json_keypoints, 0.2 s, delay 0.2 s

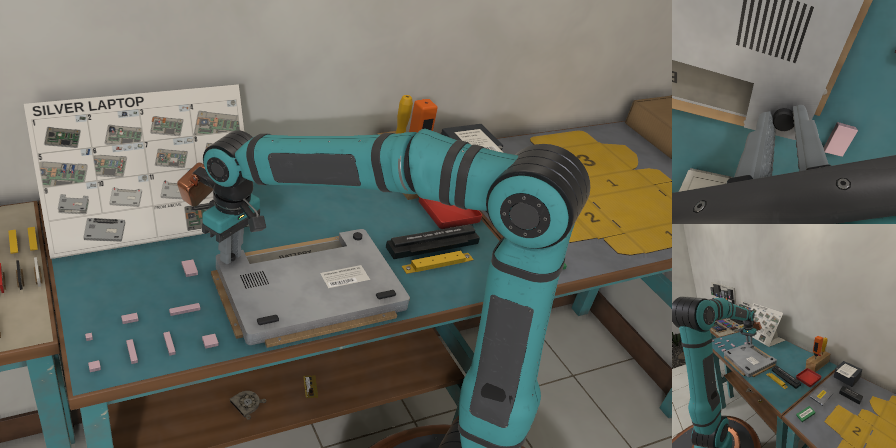R 564 282 47, 0 0 -100, -38 92 0, 19. Camera -431 732 994, 65 -45 -62, -50 -86 11
{"arm": {"points": [563.6, 282.3, 166.5, 571.3, 264.5, 46.5, 556.6, 300.1, 46.5]}}

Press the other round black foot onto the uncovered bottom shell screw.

{"arm": {"points": [562.7, 279.5, 162.2, 567.8, 267.5, 42.2, 557.5, 292.5, 42.3]}}
